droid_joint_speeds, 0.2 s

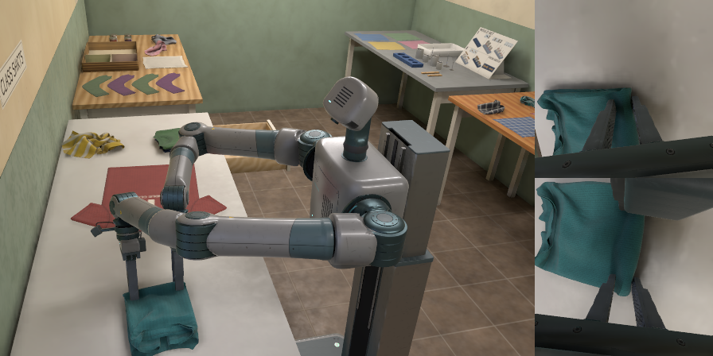R joints 83 39 -94 117 84 -63 72, 535 -64 804, 4 37 -93, 11 -92 -37, 29. L joints 90 -10 -106 56 90 -97 -109, 663 -50 802, 0 38 -93, 11 -92 -38, 29. Torso joints 609. Base. Camera 590 1092 1805, -23 -84 -49, -97 24 4

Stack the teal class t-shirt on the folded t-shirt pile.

[-0.01, -0.01, 0.00, -0.01, -0.01, 0.00, 0.00, 0.79, -0.01, 0.02, 0.01, 0.02, 0.00, 0.01, 0.00, 0.79, 0.000, 0.000, 0.000, 0.00]
